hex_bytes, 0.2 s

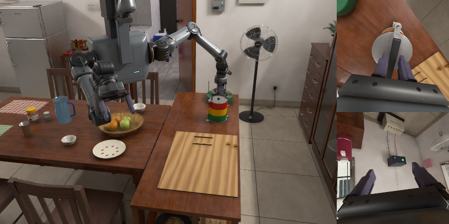R -205 523 1010, 35 62 -70, 90 0 45, 94. L 361 913 2070, -1 100 0, 38 0 -93, 29. Base. Camera 1144, -2 46 89, 100 3 0

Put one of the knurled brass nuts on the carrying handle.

8008008008008008000007D185D6FA7FB7EE80A937800800800
